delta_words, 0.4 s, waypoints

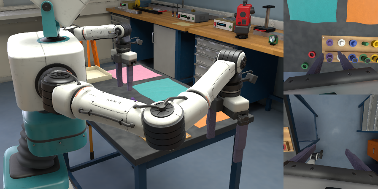R 232 513 829, 0 100 0, 35 0 -94, 128. L -87 543 1402, 0 100 0, 67 0 -74, 60. Base. Camera 628, -1 39 92, 100 2 0

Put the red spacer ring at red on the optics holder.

R right 0 tipaway 0 L left 89 down 12 away 74 open 4
